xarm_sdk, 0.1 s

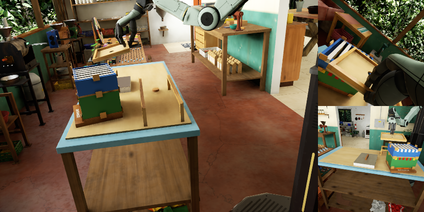R 744 299 1181, 5 8 -100, 51 86 9, 6, tips 19 43 148, 30 68 150, 8 69 149, -14 51 68. Base. Camera -383 1007 1403, 72 -56 -40, -64 -76 -8
arm.set_servo_cartesian([744.4, 298.9, 1180.8, 174.8, 0.0, 149.3])
arm.set_gripper_position(47)
arm.move_thumb(19.3, 43.0, 147.8)
arm.move_index(30.2, 68.2, 149.6)
arm.move_middle(7.9, 68.6, 149.2)
arm.move_ring(-13.6, 51.4, 67.6)
base.move(0.0, 0.0, 0.0)

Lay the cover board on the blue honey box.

arm.set_servo_cartesian([738.2, 335.2, 1176.7, 172.6, 0.1, 152.3])
arm.set_gripper_position(0)
arm.move_thumb(22.5, 69.2, 137.0)
arm.move_index(27.4, 51.9, 142.6)
arm.move_middle(6.9, 54.4, 141.9)
base.move(0.1, 0.0, 0.0)
